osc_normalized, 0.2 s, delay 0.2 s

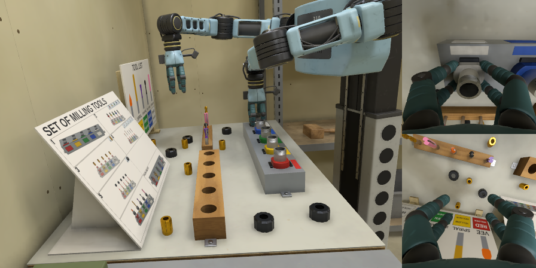R 562 -162 235, 0 0 -100, 0 100 0, 60, tips 19 -38 131, 19 38 132, -19 38 132, -19 -38 132. L 264 -146 71, 0 0 -100, 24 97 0, 32, tips 19 24 130, 19 -24 130, -19 -24 130, -19 24 130. Base. Camera 681 896 376, -17 -94 -29, -98 20 -9

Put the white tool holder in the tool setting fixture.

[0.114, -0.059, -0.185, -0.009, -0.089, -0.130, 0.17, 0.000, 0.013, 0.000, 0.000, -0.011, 0.000, 0.000, -0.011, 0.000, 0.000, 0.011, 0.000, -0.001, -0.002, 0.003, 0.000, 0.000, 0.000, 0.29, 0.001, 0.048, 0.007, -0.003, -0.066, 0.013, -0.003, -0.063, 0.013, -0.003, 0.065, 0.013, 0.000, 0.000, 0.000]
